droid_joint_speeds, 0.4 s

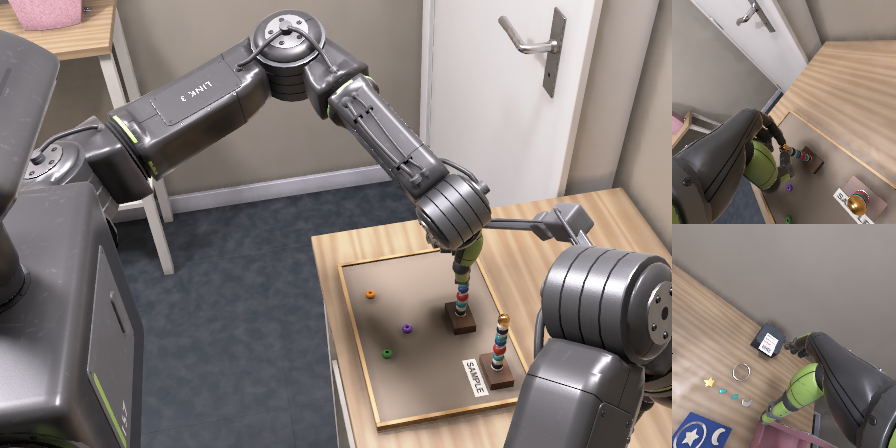R joints 92 36 -58 89 -118 98 -137, 573 -195 304, 0 0 -100, 100 0 0, 96, tips 15 -12 123, 21 106 124, 4 106 125, -13 107 122, -28 104 102. L joints 105 26 -111 95 76 -101 135, 519 186 117, 0 0 -100, -35 -94 0, 3, tips 17 -34 106, 19 -58 108, 6 -44 64, -10 -42 58, -22 -41 52. Torso joints 360. Base. Camera 271 -485 853, 9 73 -67, 98 -17 -5

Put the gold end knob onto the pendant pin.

[0.01, 0.00, 0.00, -0.01, 0.00, 0.00, 0.00, 0.00, 0.000, 0.000, 0.000, 0.000, 0.000, 0.000, 0.000, 0.000, 0.000, 0.000, 0.000, 0.000, 0.000, 0.000, 0.000, 0.19, 0.53, -0.17, 0.65, -0.60, 0.94, -1.34, 1.00, 0.000, 0.000, 0.000, 0.000, 0.000, 0.000, 0.000, 0.000, 0.000, 0.000, 0.000, 0.000, 0.000, 0.000, 0.000, -0.003, 0.000, 0.000, 0.000]
